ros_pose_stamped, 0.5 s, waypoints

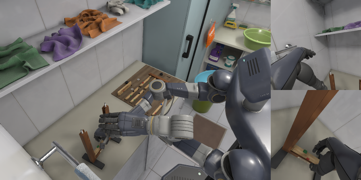R 667 -5 890, 2 -1 -100, 95 -33 2, 33, tips 14 22 124, 24 70 125, 6 70 126, -10 41 59, -22 40 54. L 511 125 1321, 62 -34 -71, -78 -34 -52, 96, tips 15 12 123, 21 -106 124, 4 -106 125, -13 -107 122, -28 -104 102. Base. Camera 379 486 1852, 13 -70 -70, -98 -18 0
right_pose: {position: {x: 0.6670, y: -0.0051, z: 0.8905}, orientation: {x: 0.814, y: 0.581, z: 0.005, w: 0.011}}
right_gripper: {position: 0.0331}
right_thumb: {thumb_x: 0.0143, thumb_y: 0.0219, thumb_z: 0.1241}
right_index: {index_x: 0.0241, index_y: 0.0697, index_z: 0.1254}
right_middle: {middle_x: 0.0059, middle_y: 0.0702, middle_z: 0.1255}
right_ring: {ring_x: -0.0098, ring_y: 0.0413, ring_z: 0.0590}
right_little: {little_x: -0.0216, little_y: 0.0405, little_z: 0.0538}
left_pose: {position: {x: 0.5110, y: 0.1248, z: 1.3208}, orientation: {x: -0.729, y: 0.570, z: -0.374, w: 0.062}}
left_gripper: {position: 0.0960}
left_thumb: {thumb_x: 0.0151, thumb_y: 0.0120, thumb_z: 0.1231}
left_index: {index_x: 0.0211, index_y: -0.1057, index_z: 0.1242}
left_middle: {middle_x: 0.0040, middle_y: -0.1062, middle_z: 0.1253}
left_ring: {ring_x: -0.0125, ring_y: -0.1069, ring_z: 0.1215}
left_little: {little_x: -0.0281, little_y: -0.1044, little_z: 0.1022}
base: {forward: 0.0000, left: 0.0000, turn_left: 0.000}

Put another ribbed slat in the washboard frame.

right_pose: {position: {x: 0.5898, y: -0.0372, z: 0.8912}, orientation: {x: 0.815, y: 0.579, z: 0.003, w: 0.011}}
right_gripper: {position: 0.0381}
right_thumb: {thumb_x: 0.0148, thumb_y: 0.0197, thumb_z: 0.1241}
right_index: {index_x: 0.0241, index_y: 0.0730, index_z: 0.1253}
right_middle: {middle_x: 0.0058, middle_y: 0.0734, middle_z: 0.1256}
right_ring: {ring_x: -0.0098, ring_y: 0.0405, ring_z: 0.0652}
right_little: {little_x: -0.0215, little_y: 0.0393, little_z: 0.0590}
left_pose: {position: {x: 0.5110, y: 0.1250, z: 1.3208}, orientation: {x: -0.729, y: 0.569, z: -0.374, w: 0.062}}
base: {forward: 0.0000, left: -0.0001, turn_left: 0.000}
